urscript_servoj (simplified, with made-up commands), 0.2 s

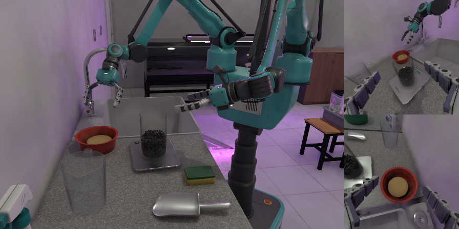R joints 30 51 146 39 66 116, 682 -380 167, 64 30 -71, 42 -91 0, 116. L joints 3 51 154 70 78 94, 613 -28 237, 25 -91 -34, -96 -26 0, 115. Torso joints 324. Camera 1319 446 540, -75 -55 -38, -59 80 1
right: servoj([0.5207, 0.8951, 2.5497, 0.6884, 1.1492, 2.0304])
right: rq_move(0)
left: servoj([0.0498, 0.8945, 2.6964, 1.2141, 1.3664, 1.6417])
left: rq_move(1)
set_torso([0.324])

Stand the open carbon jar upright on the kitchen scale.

halt
